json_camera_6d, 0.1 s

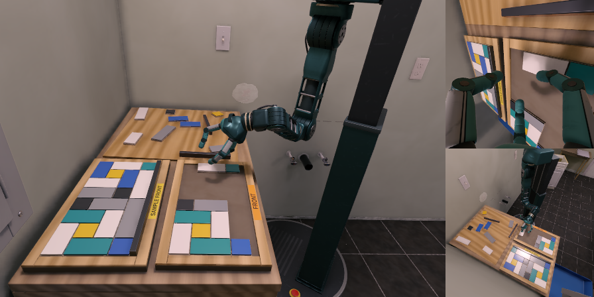R -39 18 921, -66 69 30, 70 71 -10, 68, tips 0 -42 152, 36 21 152, -36 21 153. Base. Camera 565, 6 -87 -49
{"arm": {"position": [-0.039, 0.018, 0.921], "rotation": [0.282, -0.140, 0.949, 0.697, 0.709, -0.103], "gripper": 0.068, "thumb": [0.000, -0.042, 0.152], "index": [0.036, 0.021, 0.152], "middle": [-0.036, 0.021, 0.153]}, "base": [0.000, 0.000, 0.000]}

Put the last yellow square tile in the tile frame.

{"arm": {"position": [-0.038, -0.011, 0.973], "rotation": [0.389, -0.082, 0.918, 0.676, 0.703, -0.223], "gripper": 0.067, "thumb": [0.000, -0.042, 0.152], "index": [0.037, 0.021, 0.152], "middle": [-0.037, 0.021, 0.153]}, "base": [0.000, 0.000, 0.000]}
